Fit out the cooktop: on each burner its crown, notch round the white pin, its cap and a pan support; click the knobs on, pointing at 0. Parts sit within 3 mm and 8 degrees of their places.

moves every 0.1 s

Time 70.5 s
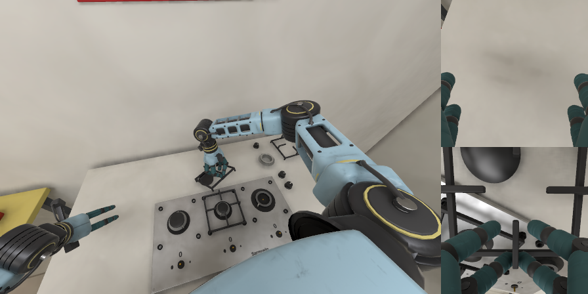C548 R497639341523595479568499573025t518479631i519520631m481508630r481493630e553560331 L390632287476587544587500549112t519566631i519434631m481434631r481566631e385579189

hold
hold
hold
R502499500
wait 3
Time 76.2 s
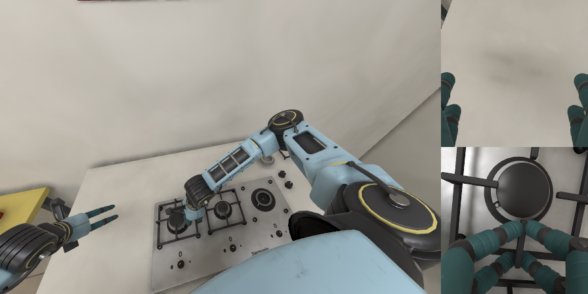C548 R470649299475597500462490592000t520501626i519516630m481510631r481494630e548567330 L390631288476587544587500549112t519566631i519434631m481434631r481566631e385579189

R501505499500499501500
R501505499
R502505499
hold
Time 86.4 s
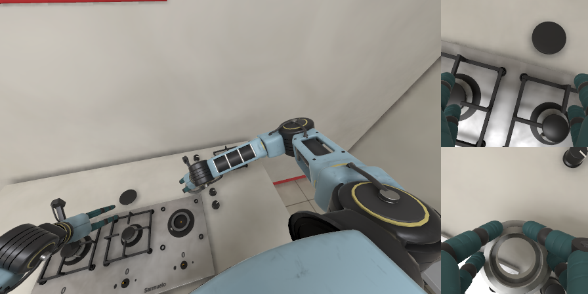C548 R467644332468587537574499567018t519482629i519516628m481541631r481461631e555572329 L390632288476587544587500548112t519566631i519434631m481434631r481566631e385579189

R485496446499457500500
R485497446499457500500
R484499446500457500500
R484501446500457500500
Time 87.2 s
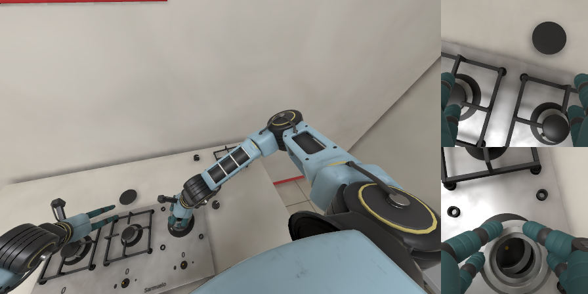C548 R456646298452587496491499600018t519482629i519515628m481541631r481461631e546567330 L390632288476587544587500549112t519566631i519434631m481434631r481566631e385580189

R498513490
hold
hold
hold
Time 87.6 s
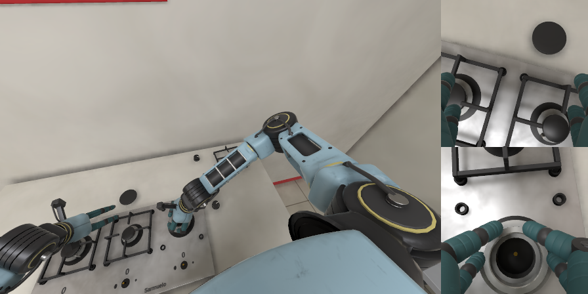C548 R455649296452587493485500599018t519482629i519515628m481541631r481461631e544569330 L390632288476587544587500549112t519566631i519434631m481434631r481566631e385580189

R501500500
hold
R501502500
R501503499
R502505499
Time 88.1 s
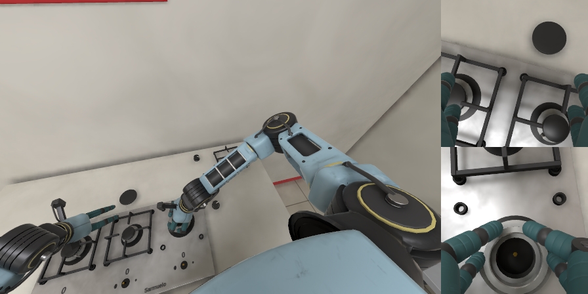C548 R455650296452587493485500599018t519482629i519515628m481541631r481461631e544569330 L390632288476587544587500549112t519566631i519434631m481434631r481566631e385580189

R502505499
R501505499
R501505499
R501505500
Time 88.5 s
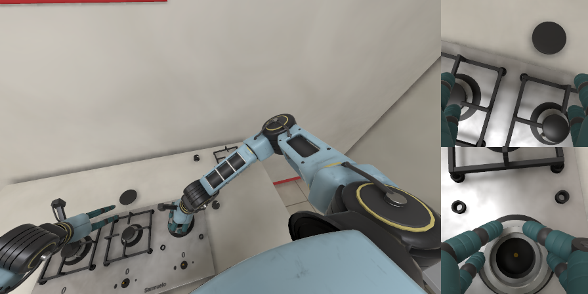C548 R455652296452587493485500599018t519482629i519515628m481541631r481461631e544571329 L390632288476587544587500549112t519566631i519434631m481434631r481566631e385580189

R501505500
hold
hold
R501501499
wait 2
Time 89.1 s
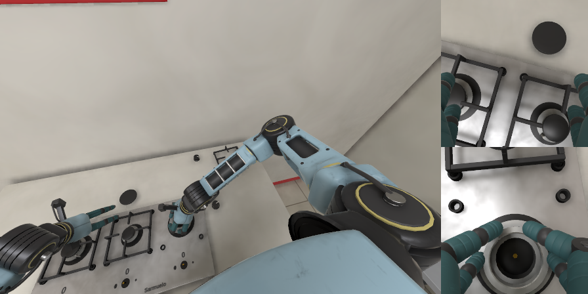C547 R455653296452587493485500599018t519482629i519515628m481541631r481461631e544571329 L390632288476587544587500549112t519566631i519434631m481434631r481566631e385580189

Rt500497501i500504501m500487499r500512499 L501500503500501500500t500488500i500512500m500512500r500488500
R501500499t500483503i500518504m500498501r500500501 L501500507
Rt500468503i500535504m500511501r500486501 L501501511500502500500t500489500i500511500m500511500r500489500
R501498499t500466501i500537502m500515500r500482500 L501502515500503500500t500498501i500504501m500504501r500496501
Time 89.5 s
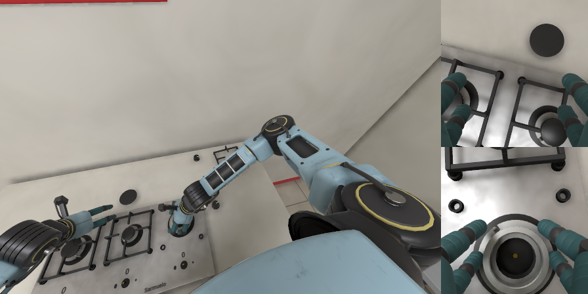C547 R455653296452587493485500599049t519466632i519530632m481544632r481459632e544571329 L390632290477587544588500547093t519554631i519445631m481445631r481555631e386581191

R501489499i500527499m500515499r500483499 L501503518500504500500t500486501i500522501m500522501r500478501
R503478501m500509499r500491499 L502503522500505500500t500496500i500506501m500506501r500494501
R510469508500505500500m500503499 L503504526500505500500t500485500i500522500m500522500r500478500
R520466519500512500500 L502505529500506500500t500505499i500492498m500492498r500508498
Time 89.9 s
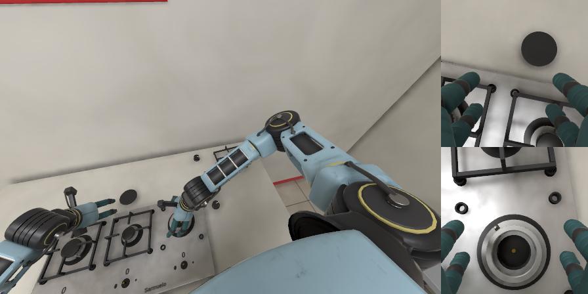C547 R457646297451587494487500599098t519443631i519557631m481557631r481443631e546568330 L391634298480587545591500542065t519543632i519461633m481461633r481539633e387586197

R533469533500521500500 L502507532500506500500t500506499
R545475546500528500500 L502508534500506500500
R552480554500534500500e562487492 L503509534500506501500
R556484558500536500500e561486487 L503509534501507501500
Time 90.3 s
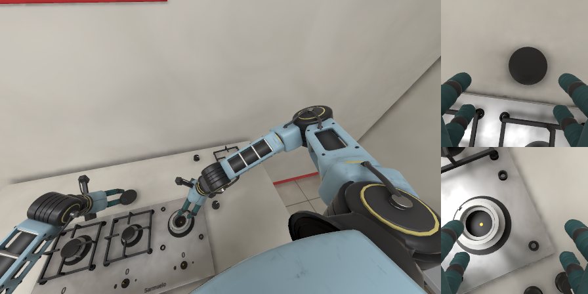C548 R471637313452587510520500598098t519443631i519557631m481557631r481443631e563563329 L391637310483587545594500535085t519551631i519450631m481450631r481550631e389591207

R556486559500537500500 L502510532501507501500
R556488559501537500500 L501510529501506500500
R556490559501538500500 L501509525500505500500
R556493559501538500500 L501508522500504500500
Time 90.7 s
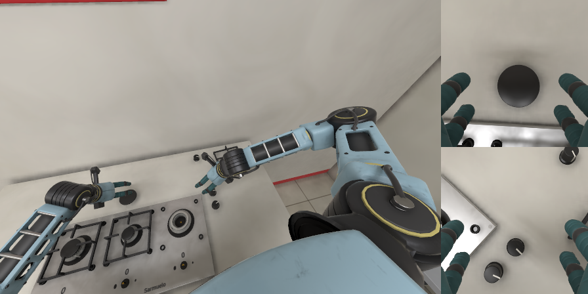C548 R490633333460587529560501580098t519443631i519557631m481557631r481443631e582559323 L391641320486587546596500528086t519551631i519449631m481449631r481551631e392593217

R553495556501536500500 L500507519500504500500
R549497551501532499500 L500506515501503500500
R539498541501526499500 L500505511501502500500
R528499529501519499500 L500503508
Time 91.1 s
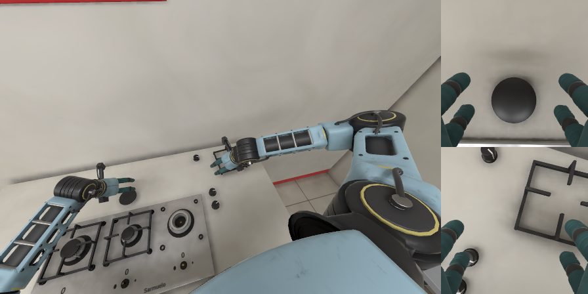C548 R506632350473587541584500554098t519443631i519557631m481557631r481443631e591558316 L391643325488587547597500525086t519551631i519449631m481449631r481551631e394594222

R516499517501511500500 L500501504500501500500
L500500501
hold
hold
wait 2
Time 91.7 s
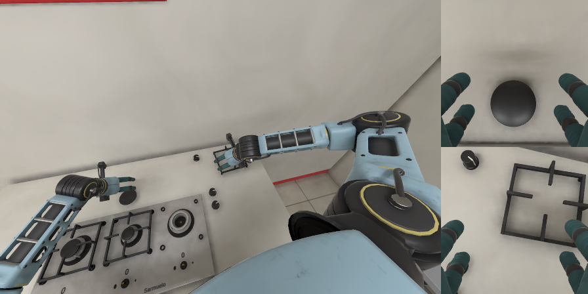C548 R508632353475586544587500549098t519443631i519557631m481557631r481443631e592557316 L391643326488588547597500524086t519551631i519449631m481449631r481551631e394594224

hold
R500499498
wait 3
L499512499
L499524500
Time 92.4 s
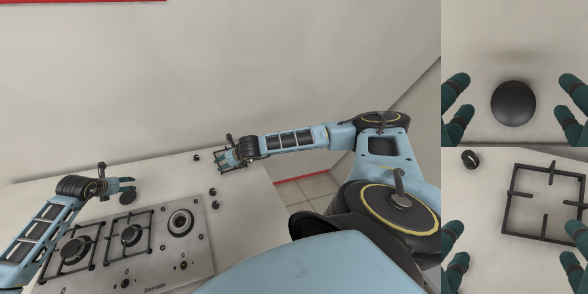C548 R508632353475586544587500549098t519443631i519557631m481557631r481443631e592557316 L391644326488587547597500524086t519551631i519449631m481449631r481551631e394594224

L499535500
L499536500501500501500
L500531499
L500525498
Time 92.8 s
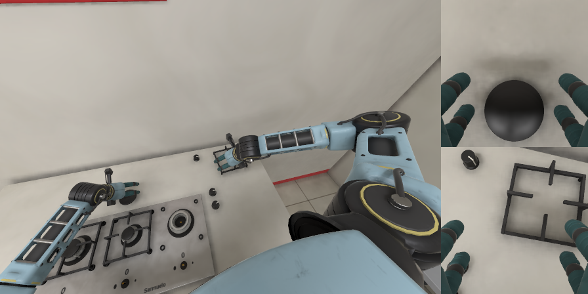C548 R508632353475586544587500549098t519443631i519557631m481557631r481443631e593557315 L391656327488587547597500524086t519551631i519449631m481449631r481551631e397597225

L500515498
hold
hold
hold
L501500499t500489500i500512500m500512500r500488500
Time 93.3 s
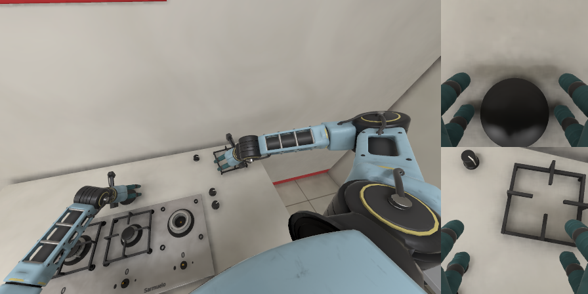C548 R508632353475586544587500549098t519443631i519557631m481557631r481443631e592558316 L390660327488587548597500525086t519551631i519449631m481449631r481551631e398597225

L501500500
Lt500489500i500512500m500512500r500487500
L499501499t500489500i500512500m500512500r500488500
R499500499 Lt500488500i500512500m500499500r500500501
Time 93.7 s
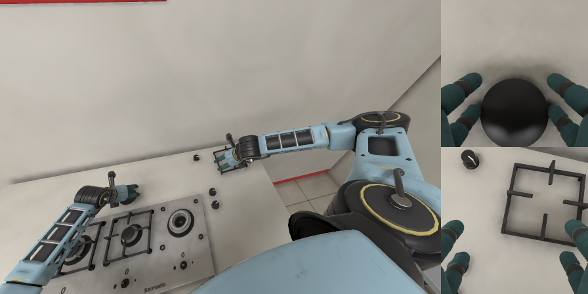C548 R508632353475586544587500549098t519443631i519557631m481557631r481443631e592558316 L391660327488587547597500524059t519538631i519462631m481457631r481543631e398597225

Lt500500499i500502499m500505500r500495500
Lt500500499i500504499m500510500r500489500
Lt500497499i500509498m500517499r500482499
Lt500493499i500512498m500519498r500480498
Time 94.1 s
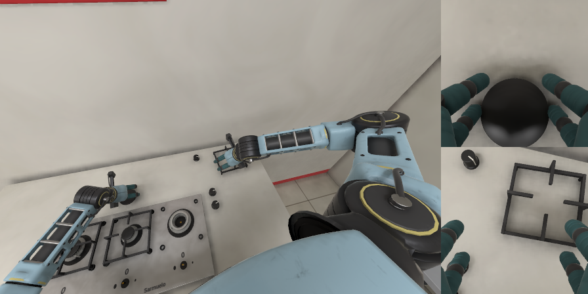C548 R508632353475586544587500549098t519443631i519557631m481557631r481443631e592558316 L390660327488587547597500524047t519533631i519470630m481458631r481543631e398597225

hold
Li500504499
L500499499i500501500
L500492499
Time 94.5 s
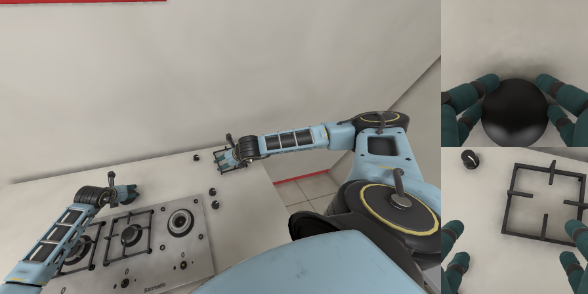C548 R508632353475586544587500549098t519443631i519557631m481557631r481443631e592558316 L390660327488587547597500524034t519528630i519478629m481458631r481542631e398597225

R500499499 L502482498500501500500
L514471493500504500500
L530465486500509500500e492497486
L548466479500514500500
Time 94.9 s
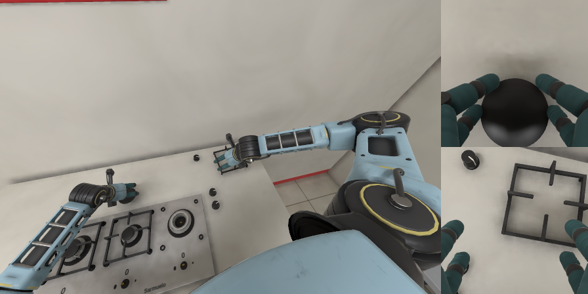C548 R508632353475587544587500549098t519443631i519557631m481557631r481443631e593557315 L395652325490587548598500521034t519528630i519478629m481458631r481542631e396596222

L561470474500518500500
L569476471500520500500
L572481470500521500500
L574486469500522499500
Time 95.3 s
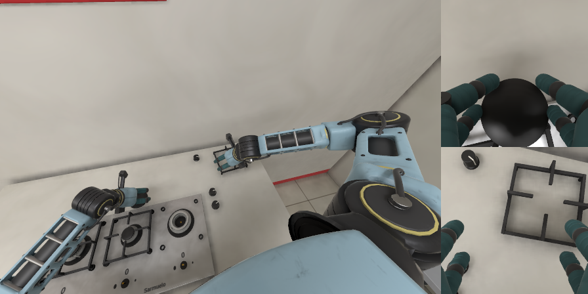C548 R508632353475586544587500549098t519443631i519557631m481557631r481443631e592557316 L416643316499587550600501499034t519528630i519478629m481458631r481542631e394596216

L575490469499522499500
L575495468499523499500
L574500469499522500500
L570507470500521500500
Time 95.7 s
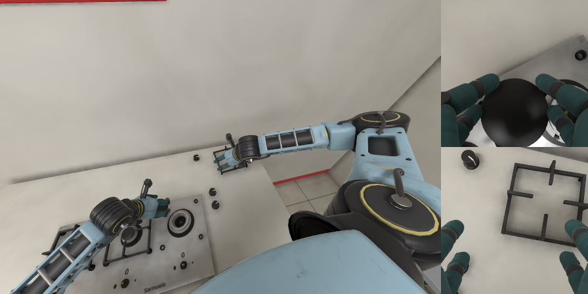C548 R508632353475586544587500549098t519443631i519557631m481557631r481443631e592558316 L442641306512587548596501474034t519528630i519478629m481458631r481542631e396598214

L562512474500518499500e516515502
L543518481500513499500e514513499
L525520489500508499500
L510515495
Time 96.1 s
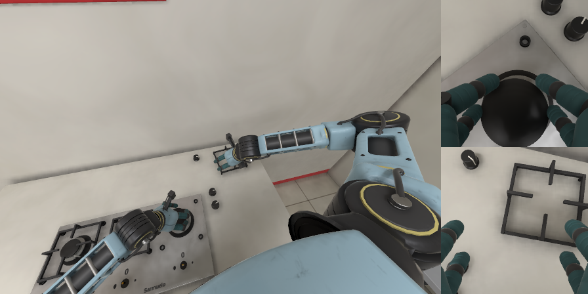C548 R508632353475586544587500549098t519443631i519557631m481557631r481443631e592558316 L458645300520587545591501458034t519528630i519478629m481458631r481542631e400603214

hold
hold
hold
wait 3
L499501499
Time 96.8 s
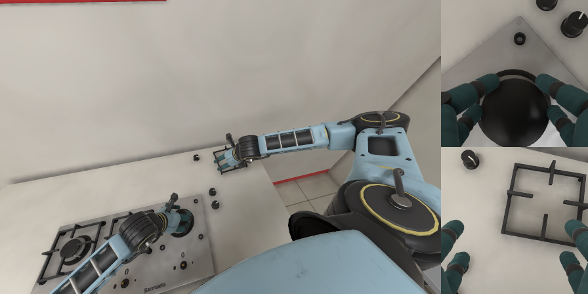C548 R508632353475586544587500549098t519443631i519557631m481557631r481443631e592558316 L460648299521587545590501457034t519528630i519478629m481458631r481542631e401603214

L499503499
L499505499
L499506499
L499506499
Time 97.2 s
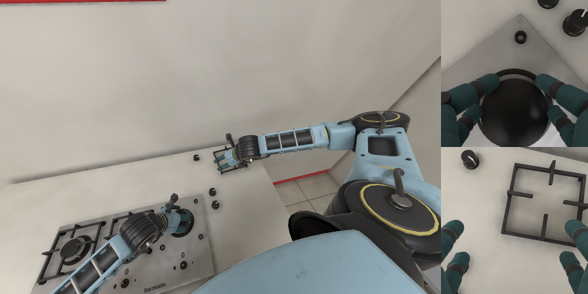C548 R508632353475586544587500549098t519443631i519557631m481557631r481443631e592558316 L459650299521587545590501457034t519528630i519478629m481458631r481542631e401603214

L500506499
L500505498
hold
hold
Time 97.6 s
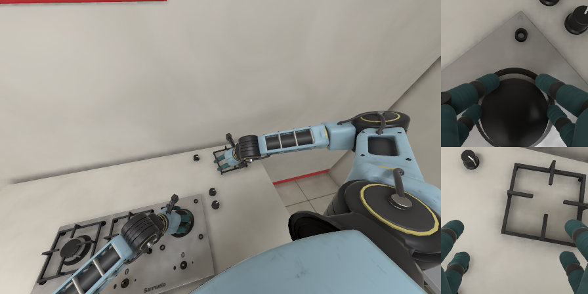C548 R508632353475586544587500549098t519443631i519557631m481557631r481443631e592558316 L459651299521587545590501456034t519528630i519478629m481458631r481542631e401603214

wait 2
R500500500499501499500t500508500i500491500m500490500r500508500 Lt500502501i500499501m500517499r500483499
R501501501t500511500i500488500m500488500r500511500 L500500499t500512502i500487503m500506501r500494501
R502502503499502499500t500511500i500489500m500488500r500511500 Lt500524502i500471503m500491501r500510501
R503503503499502499500t500511500i500489500m500488500r500510500e497497503 L500499499t500528500i500466501m500484500r500517500
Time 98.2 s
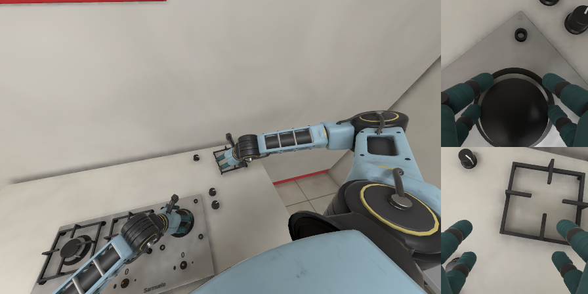C548 R509633354477587543588500548079t519453631i519548631m481547631r481452632e592558316 L459651299521587545590501456056t519539632i519467632m481456632r481544631e401603214

R504504505498503499500t500511500i500489500m500488500r500511500 L500491499i500474499m500483499r500518499
R505504506497503499500t500511500i500489500m500488500r500511500 L498481498m500489499r500511499
R506505506497504499500t500511500i500489500m500488500r500511500 L491471497500497500500r500504500
R506506507497504498500t500512500i500488500m500488500r500511500 L480467495500492500500m500499500
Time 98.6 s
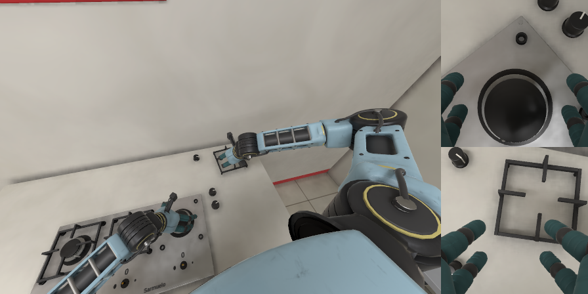C548 R510634356479589541589500545054t519466632i519536631m481533631r481464632e591557317 L459646299521587545590501457101t519559631i519442631m481441631r481560631e400602214

R507508508496505498500t500512500i500488500m500488500r500512500 L462469492500484500500
R507508509496505498500t500506500i500488500m500495500r500513500 L445475489500478500500
R507508508496505498500t500506500i500494500m500495500r500506500 L434481487500473500500
R506508508496504498500t500502499m500499499r500503499 L429484486500471500500
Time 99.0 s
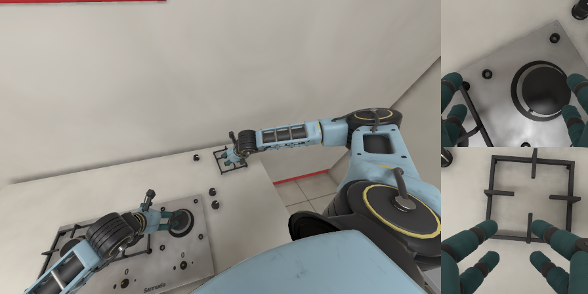C548 R513637359483591538592500539030t519477632i519523631m481524631r481477632e589557318 L443637296510587548598500478102t519559631i519441631m481441631r481559631e393596207

R506508508497504498500t500506498i500495498m500493498r500506498 L427487487501470500500
R506507507497504499500t500502500i500497500m500497500r500503500 L426489487500470500500
R506506506497504499500t500503499i500494498m500495499r500506498 L425491487500470500500
R505505506498503499500t500506498i500490497m500492498r500510497 L426493486500470501500
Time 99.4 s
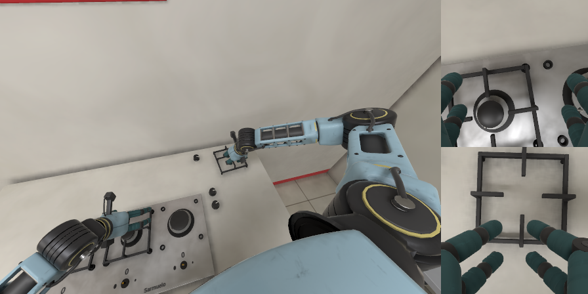C548 R515640362487593535594500535022t519481631i519519631m481519630r481481631e588558319 L417633292494587549599500513102t519559631i519441631m481441631r481559631e387587196

R504505505498502499500t500499500i500501500m500501500r500499500 L431495487501472501500
R504504504499502499500m500503501 L439497488500475501500
R503503503499502499500 L453498491500480500500
R503502502i500503501 L467499493500486500500
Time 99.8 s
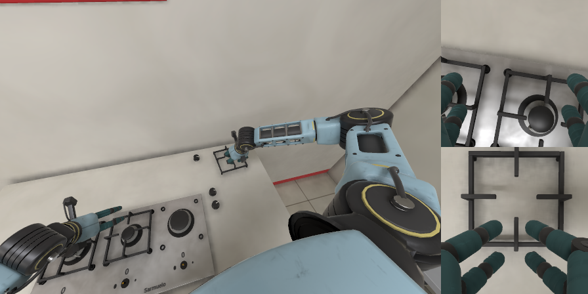C548 R516642364489594533595500533022t519480631i519519630m481519630r481481630e587558320 L396632288480587545591499542102t519559631i519441631m481441631r481559631e385579190

R502501501499501500500 L481499496500492501500
hold
hold
hold
